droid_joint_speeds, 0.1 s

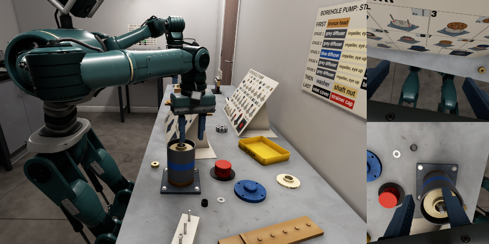R joints 98 57 -95 102 -85 91 -60, 461 -281 190, 0 -1 -100, -97 -26 1, 42. L joints 116 33 -99 107 -68 89 -108, 404 101 280, 0 0 -100, 0 -100 0, 110. Torso joints 413. Base. Camera 433 -846 457, 1 93 -37, 100 0 1

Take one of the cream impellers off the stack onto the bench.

[-0.02, -0.06, -0.20, 0.42, -0.09, -0.29, 0.08, 0.62, 0.00, -0.01, 0.00, 0.00, 0.00, 0.00, 0.01, 0.00, 0.003, 0.000, 0.000, 0.00]
